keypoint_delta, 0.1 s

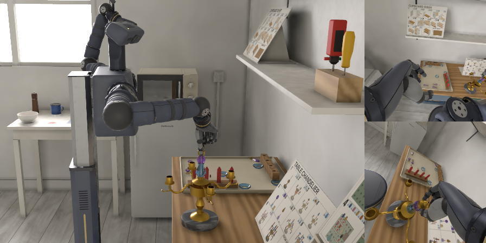R 81 522 1498, -1 100 -2, 31 2 95, 12, tips 11 28 124, 18 65 125, 7 45 69, -10 42 62, -22 41 56. L -255 143 2163, 25 77 -59, -93 1 -38, 27, tips 15 -18 124, 15 -76 125, 6 -44 74, -10 -40 66, -21 -39 59. Base. Camera 829, 0 26 97, 100 -1 0

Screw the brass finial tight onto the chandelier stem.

R499500500505500511497499489t504500500i497501500m500500500r500500500l500500500 L500500500495500498504500502t500500500i500501500m500500500r500500499l501500500 B500500500
